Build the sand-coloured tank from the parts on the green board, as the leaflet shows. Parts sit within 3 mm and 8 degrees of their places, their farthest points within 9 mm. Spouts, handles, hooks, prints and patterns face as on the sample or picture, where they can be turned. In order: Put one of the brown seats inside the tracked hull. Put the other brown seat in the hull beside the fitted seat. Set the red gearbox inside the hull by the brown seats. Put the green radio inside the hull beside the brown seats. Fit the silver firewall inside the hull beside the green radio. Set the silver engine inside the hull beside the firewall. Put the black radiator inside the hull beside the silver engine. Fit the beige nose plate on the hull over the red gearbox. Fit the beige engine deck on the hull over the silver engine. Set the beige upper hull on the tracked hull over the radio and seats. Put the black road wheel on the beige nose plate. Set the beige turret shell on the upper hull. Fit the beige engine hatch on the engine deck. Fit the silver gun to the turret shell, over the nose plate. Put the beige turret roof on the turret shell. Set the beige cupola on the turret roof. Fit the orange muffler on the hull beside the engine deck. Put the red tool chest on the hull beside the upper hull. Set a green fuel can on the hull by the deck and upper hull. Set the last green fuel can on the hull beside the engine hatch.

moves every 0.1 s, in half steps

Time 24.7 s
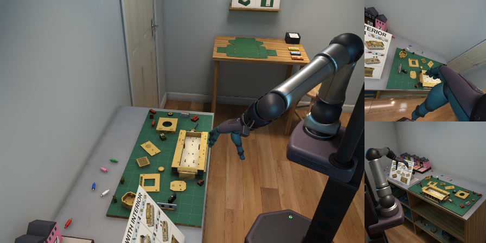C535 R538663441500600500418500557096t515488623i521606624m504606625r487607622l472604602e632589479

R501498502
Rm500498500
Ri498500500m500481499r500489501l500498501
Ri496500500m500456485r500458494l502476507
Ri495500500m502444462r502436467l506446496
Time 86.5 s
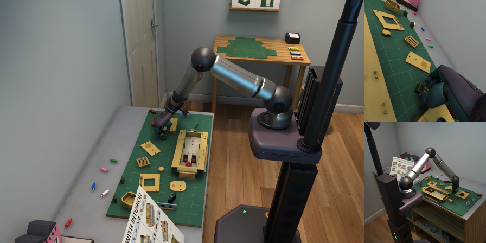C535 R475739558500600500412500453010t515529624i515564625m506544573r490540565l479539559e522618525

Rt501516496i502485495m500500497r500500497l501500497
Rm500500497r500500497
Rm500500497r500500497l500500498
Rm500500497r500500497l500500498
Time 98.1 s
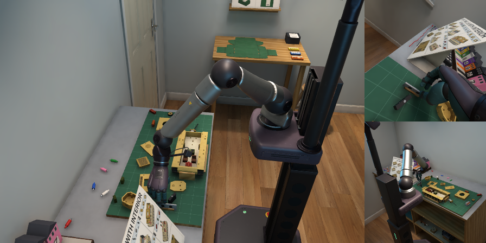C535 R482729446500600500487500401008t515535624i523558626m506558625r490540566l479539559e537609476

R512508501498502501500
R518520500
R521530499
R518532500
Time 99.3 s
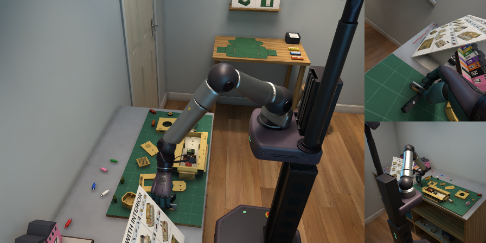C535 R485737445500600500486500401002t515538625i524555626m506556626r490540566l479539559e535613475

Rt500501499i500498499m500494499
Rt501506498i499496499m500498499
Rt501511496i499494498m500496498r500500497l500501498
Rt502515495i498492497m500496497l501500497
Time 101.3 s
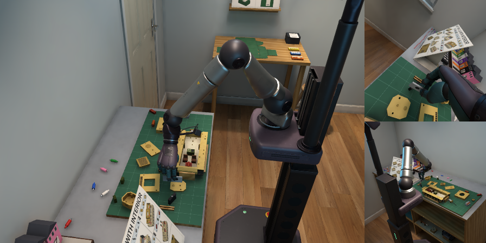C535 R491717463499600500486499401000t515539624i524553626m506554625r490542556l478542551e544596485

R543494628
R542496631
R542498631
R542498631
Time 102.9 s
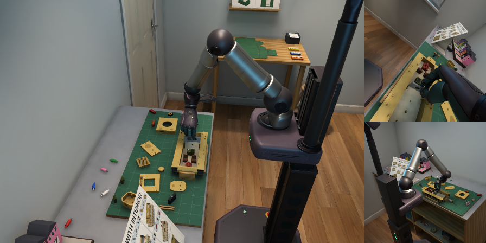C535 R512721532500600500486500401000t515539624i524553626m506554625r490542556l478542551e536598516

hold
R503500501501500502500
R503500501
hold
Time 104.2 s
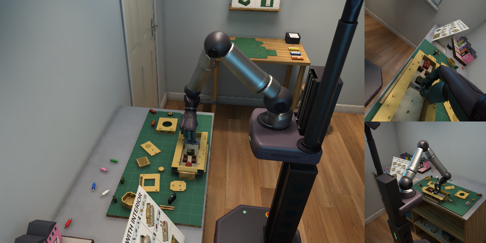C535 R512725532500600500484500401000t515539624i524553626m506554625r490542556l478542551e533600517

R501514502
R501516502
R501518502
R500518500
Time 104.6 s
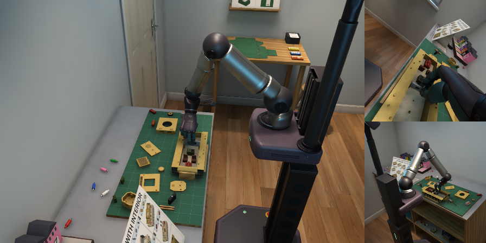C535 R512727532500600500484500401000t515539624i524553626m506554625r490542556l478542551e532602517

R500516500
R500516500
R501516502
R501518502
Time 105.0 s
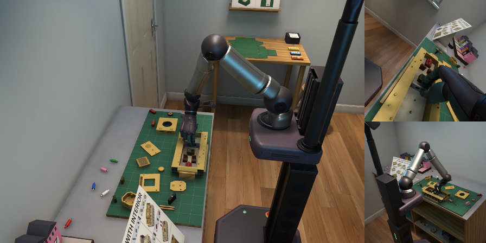C535 R512730532500600500484500401000t515539624i524553626m506554625r490542556l478542551e531604518

R503518501
R502516499
hold
hold
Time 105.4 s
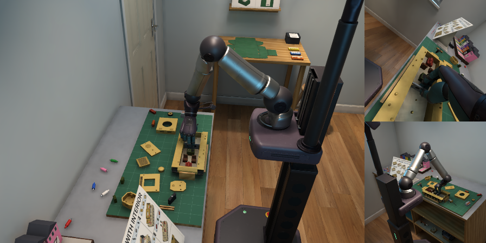C535 R512732532500600500484500401000t515539624i524553626m506554625r490542556l478542551e529605519

R503504501
hold
hold
R503500501
hold
Rt502514495m499496499r500501499
hold
R503498501
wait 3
Rt501510496i499495498m500497498
Rt500503499i500499499m500499499
Rt500499500i500501500m500501500
Rt500497500i500503500m500503500
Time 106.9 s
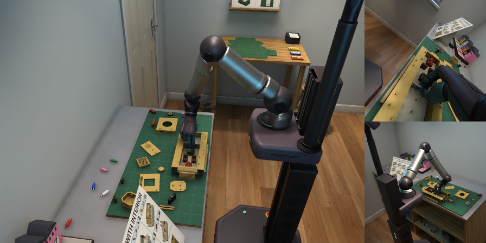C535 R512731532500600500484500401001t515539624i524555626m506555625r490543556l478542551e530605519

Rt500495500i499506500m500505500r500500501
Rt500494500i500506500m500505500r500499502l500500503
Rt500496500i500504500r500498506l501498505
Rt500499500m500501500r500499504l501497505
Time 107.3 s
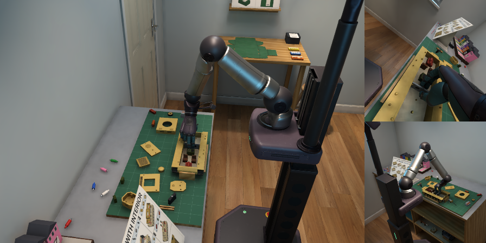C535 R512731532500600500484500401011t515534624i524560626m506560625r490542557l478542552e530605519

Rr500498506l501498504
R502494499r500499505l500500503
R502486499l500500502
R502480499l500500502
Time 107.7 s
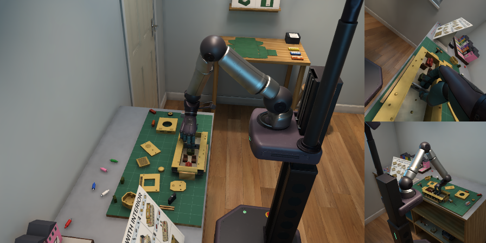C535 R512731532500600500484500401012t515533624i524561626m506561626r490540565l478540558e530604518

R503478501r500500501
R501484502
R501490502
hold
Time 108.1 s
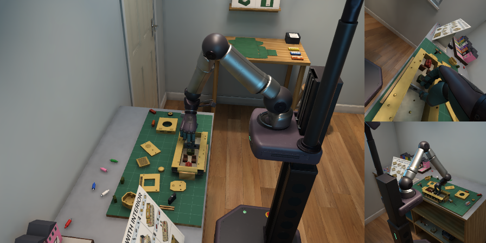C535 R512728532500600500484500401012t515533624i524561626m506561626r490540566l478539559e532602518

hold
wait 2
Rt500494502i500508502m500496497
Rt500480503i498523503m499485483
Rt500465501i496535501m500481464
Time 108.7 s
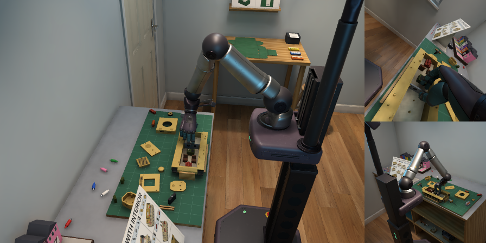C535 R512728532500600500484500401020t515527626i524569628m505555621r490540566l478539559e532602518

Rt501462497i493536496m501488461
Rt500472496i493524495m501497470
Rm500500485
hold
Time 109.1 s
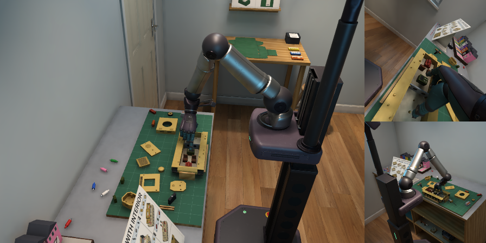C535 R512728532500600500484500401069t515489623i516604625m506543579r490540566l478539559e532602518

Rm500501495
R503498501499502498500t500506501i499493501
R503490505500508500500t500515501i499488501
R502484510500516500500t501515501i500488501
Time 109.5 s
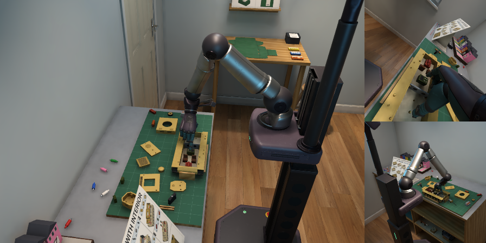C535 R512728532501600500482500402061t515494624i515598626m506544574r490540566l478539559e532602518

R501480517500528500500t500512500i500492499
R500482524498538501500t500511500i500491499
R501486526498544501500t500513500i500489500
R500488529500548500500t500512500i500487500
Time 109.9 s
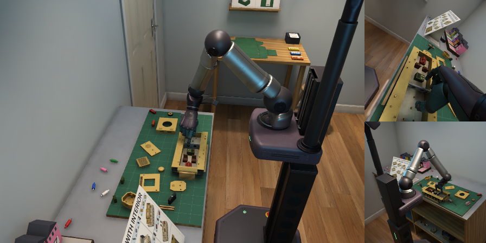C535 R512725535500600499464499407039t515510625i515585625m506544574r490540566l478539559e534599519

R501490530500548500500t500502500i500497500
R501492535500548500500t500505499i500494499m500500498r500500499l500500499
R500492538500548500500t500502500i500497500m501500500r500500501l501500500
R500494542500548500500m500500501
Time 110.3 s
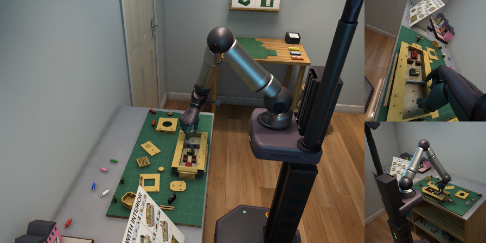C535 R512723541500600499440499420028t515518624i515577625m506544573r490540565l478539559e536597522

R498494543500548500500t500501500i500497500m500500501r500500501
R500496547500548500500t501508499i501491499m500500498r500500498l500500499
R500496551501548502500t500503500i500497500m500500499r500500499l499500500
R499496554501548502500t500499500i500502500m500500501l500500501
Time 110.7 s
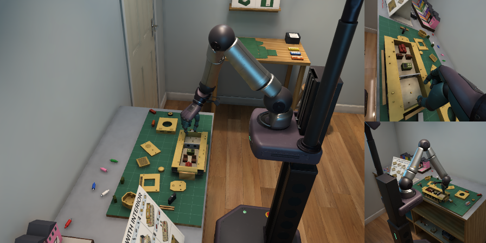C535 R511723548500600499420499440019t516523624i516570625m506544573r490540565l479539559e538596524

R498496556500548500500r500500501l500500501
R498498556500548500500m500500501
R500498551500548500500
R500500547502548499500
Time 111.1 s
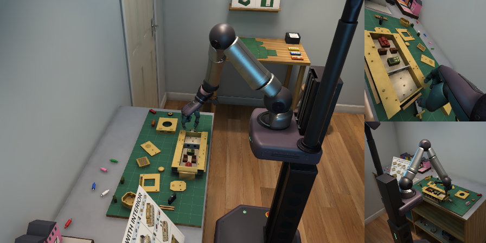C535 R511722557500600499407499464026t515519624i515575625m506544574r490540566l479539560e539596527

R500498542502548499500
R499498540500548500500
R499498540501548502500
R499500540501548502500
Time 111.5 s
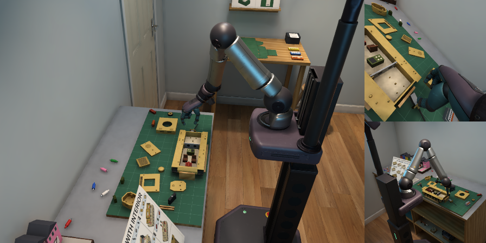C535 R510722564499600499400499491026t515519624i515575625m506543574r490540566l479539560e539595527

R500500538502548499500e497500488
R500500538502548499500e495502485
R500500538502548499500e495502485
R499498540500548500500e497502488
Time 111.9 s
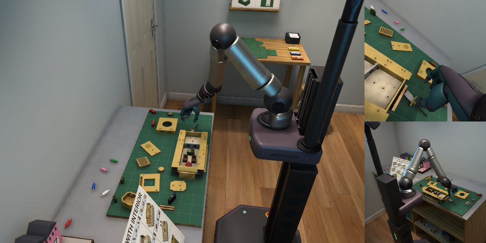C535 R510723571499600500402500518026t515519624i515575625m506543574r490540566l479539560e539595525

R499498540500548500500
R499498540500548500500
R499500540500548500500
R499500540500548500500
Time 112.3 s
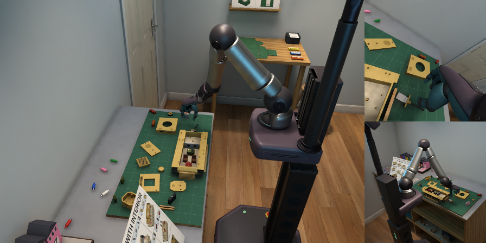C535 R509722577499600499411500545026t515519624i515575625m506543574r490540566l479539560e538596524

R499498540502548499500
R500498542502548499500
R499498549502548499500
R498500556500548500500
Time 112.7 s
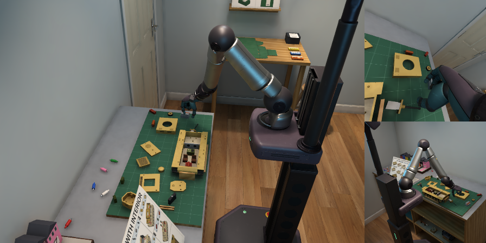C535 R509722584500600500426500567026t515519624i515575625m506543574r490540566l479539560e537596522

R499500558500548500500
R499500558500548500500
R499502554500548500500
R499502549500548500500
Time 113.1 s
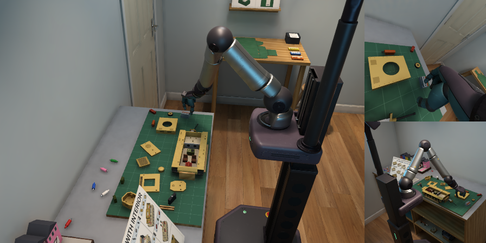C535 R509723593500600500445500583026t515519624i515575625m506543574r490540566l479539560e536598524

R499502545500548500500
R498504543502548499500
R498504538502548499500
R498504534502548499500
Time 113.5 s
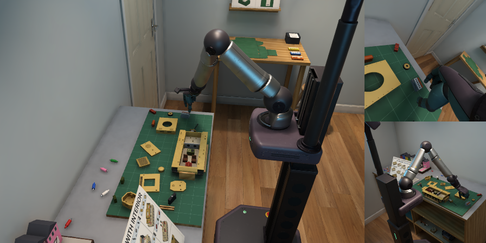C535 R508723601500600500473500596026t515519624i515575625m506543574r490540566l479539560e533602524

R501506530500548500500
R501506526500548500500
R500508524500548500500e483526506
R499510521500548500500e481528507
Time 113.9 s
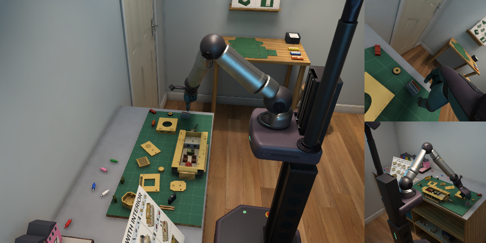C535 R508725606500600500500500600026t515519624i515575625m506543574r490540566l479539560e530606524

R501516517500546500500
R502524513500542500500
R502534508499530498500
R502538504500518500500
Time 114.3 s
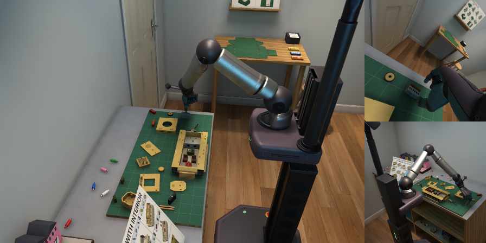C535 R508728609500600500524500597026t515519624i515575625m506543574r490540566l479539560e526611526

R501528502
hold
R502504499
hold
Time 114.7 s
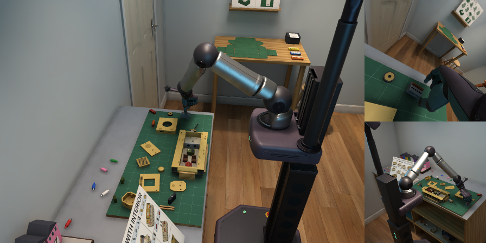C535 R508732609500600500528500596026t515519624i515575625m506543574r490540566l479539560e524615526

hold
hold
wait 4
R492506502
R484516503
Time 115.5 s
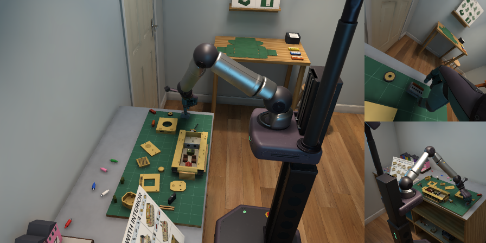C535 R507733609500600500528500596026t515519624i515575625m506543574r490540566l479539560e524615526

R482526504
R488532503
R496534502
R500530500
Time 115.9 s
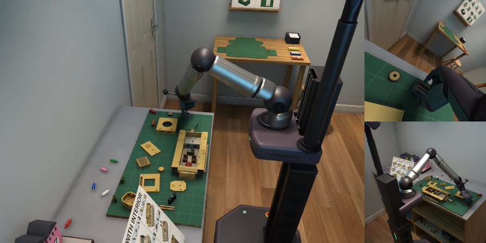C535 R505738609500600500528500596026t515519624i515575625m506543574r490540566l479539560e522620527

R502520499
hold
hold
Rt500506500i500495500
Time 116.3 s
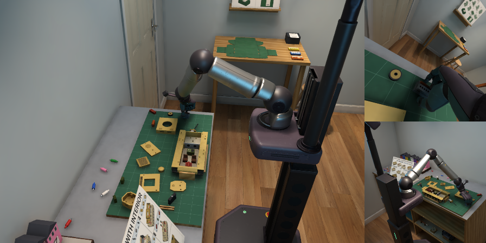C535 R505740609500600500528500596026t515519624i515575625m506543574r490540566l479539560e521622527

Rt500512500i500489500
hold
Rt500501500i500499500
Rt501505499i501495499m500500499r500500499l500500499
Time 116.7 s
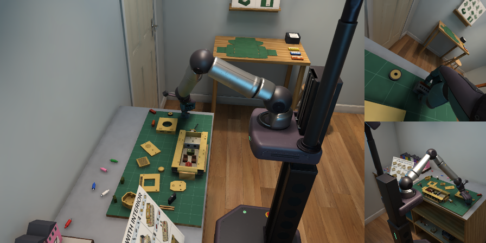C535 R505740609500600500528500596015t515526625i515569625m506543574r490540566l479539560e521622527

Rt501511497i502489497m500500497r500500497l501500497
Rt501514496i502486496
Rm500500497r500500497
Rt501515496i501486496m500500497r500500497l501500497
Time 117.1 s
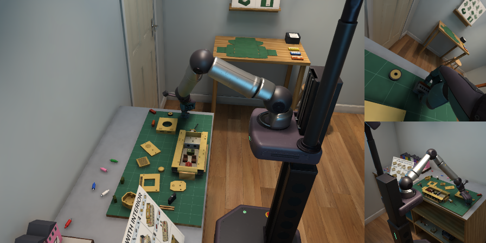C535 R505740609500600500528500596013t515527624i516567625m506544571r490540563l479539557e521622527

Rm500500497
Rm500500497r500500497
Rm500500497r500500497l500500498
hold
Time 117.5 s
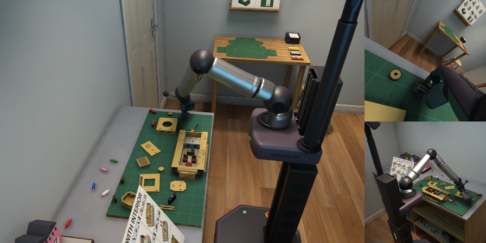C535 R505740609500600500528500596013t515527624i515567625m507544567r491540559l479539554e521622527

R503490501500498500500m500500497r499501498l500500498
R502478499500494500500
R502466499500484500500
R502460495500472500500m500501498r500501499l500501499
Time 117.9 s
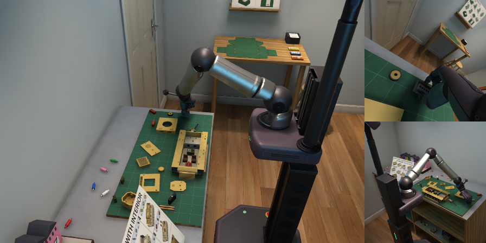C535 R505736609500600500523500597013t515527624i515567625m507544565r490540558l479539552e522619527

R503462492500462500500
R504464489500454500500
R503468488500452500500m500501499r500501499l500501499
R504472485500452500500
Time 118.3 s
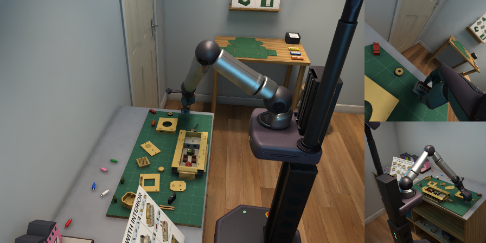C535 R505731607500600500497500600013t515527624i515567625m507545563r490541557l478541551e526612526

R503472483500452500500
R504474480501452502500r499501499l500501500
R505474478501452502500
R508476474500452500500
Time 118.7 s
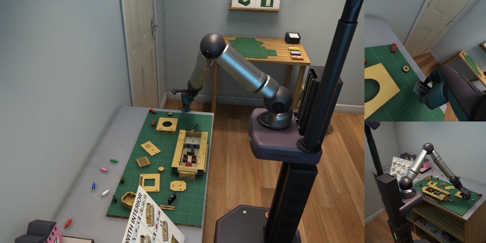C535 R505727604500600500470500595014t515527624i515567625m507545563r490542556l478542551e530606527

R506478471498452501500
R506480466498452501500
R506482462498450501500e529470510
R509482458500452500500e526472503
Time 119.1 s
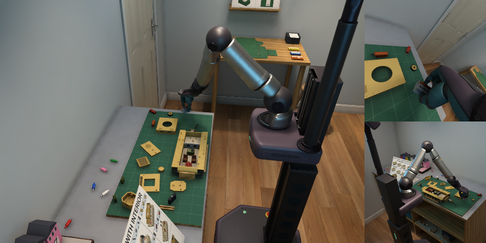C535 R506724599500600500445500583014t515527624i515567625m507545563r489542556l478542551e536600530

R510484451500452500500
R509488445500452500500
R509490440498452501500
R510494433498452501500
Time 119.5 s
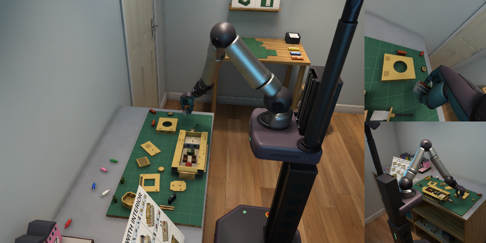C535 R507722590501600500424500565014t515527624i515567625m507545563r489542556l478542551e540596529

R512494428498452501500
R513498425500452500500
R513498421500452500500
R513498416500452500500e508490480
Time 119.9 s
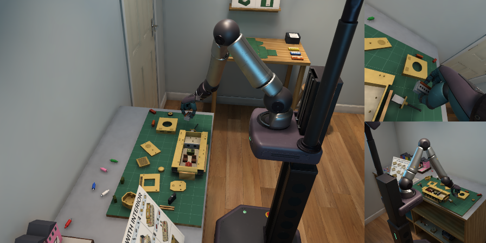C535 R509721579500600500411500545014t515527624i515567625m507545563r489542556l478542551e542593528

R514498405498452501500
R517498392498456501500
R519500378498462501500
R520500371500474500500
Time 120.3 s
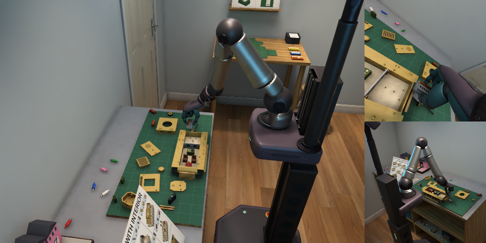C535 R511721559500600500402500519014t515527624i515567625m507545563r489542556l478542551e544590523

R519504378500484500500
R517508397500492500500e503496437
R512516428e488510451
R508528461e469526468
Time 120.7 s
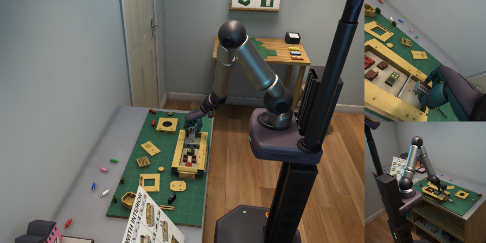C535 R513723543500600500401500514014t515527624i515567625m507545563r489542556l478542551e545589512

R504538485
R503544496
R502536499
R503522501
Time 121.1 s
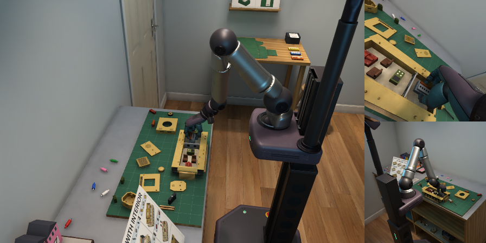C535 R513729542500600500401500514014t515527624i515567625m507545563r489542556l478542551e538595511

hold
hold
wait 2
R503502501499498498500
R503506501
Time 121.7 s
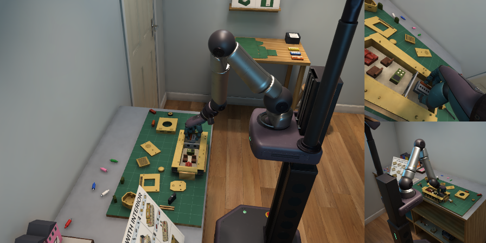C535 R514730542500600500401500513014t515527624i515567625m507545563r489542556l478542551e536597511

R503508501497498499500
R503512501
R503512501
R503514501
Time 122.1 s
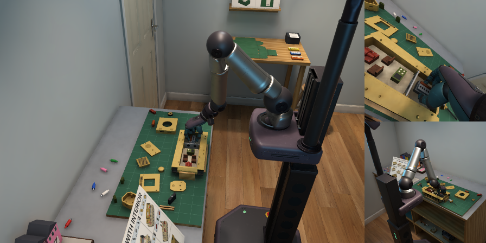C535 R514732542501600499401501512014t515527624i515567625m507545563r489542556l478542551e535599512

R501514502
R501514502
hold
hold
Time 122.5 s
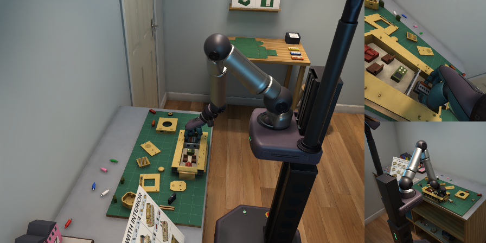C535 R514734542501600499401501513014t515527624i515567625m507545563r489542556l478542551e533601512

hold
R503498501
hold
hold
R503500501
